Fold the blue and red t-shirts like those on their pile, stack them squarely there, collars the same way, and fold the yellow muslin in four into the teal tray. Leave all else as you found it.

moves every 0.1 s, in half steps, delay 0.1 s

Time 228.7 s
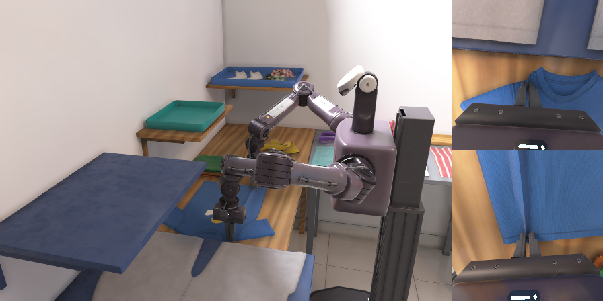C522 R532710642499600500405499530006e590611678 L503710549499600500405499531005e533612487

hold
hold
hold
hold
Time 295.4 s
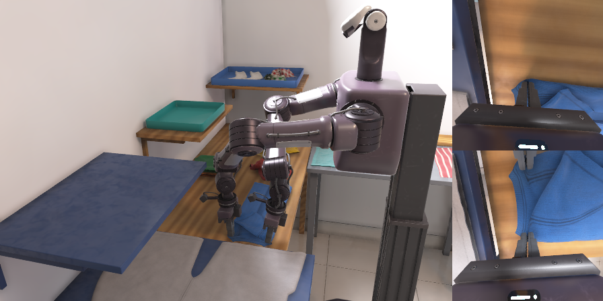C522 R536709540484599505530500595003e551606602 L504710553507600499530499595002e517593499

hold
hold
R502502501
hold
R501502502
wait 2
R503498503 L503500503
R504494505 L503496503
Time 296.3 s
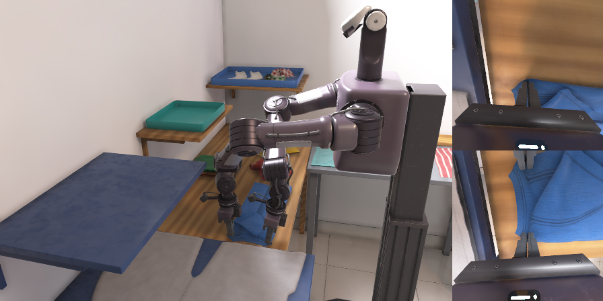C522 R536709540484599505530500595003e551606602 L504710553507600498530499595002e517593499

R502488506501500502500 L503490503498500501500
R502484506 L504484505
R504478505500500500495 L504478507
R506476506 L506474505
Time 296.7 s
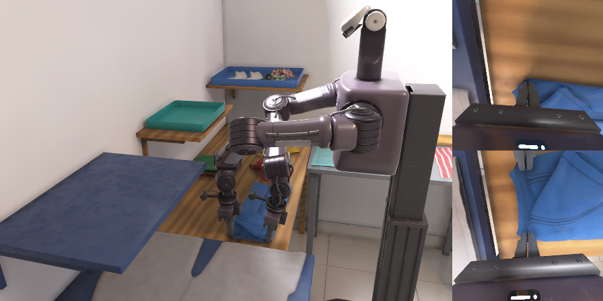C522 R536707541483598505530500595003e551605603 L504708554507600498530500595002e517591500

R506478505 L504474505
R504480505501500502500 L502478506
R503484503 L503484503
R503490503 L502490501
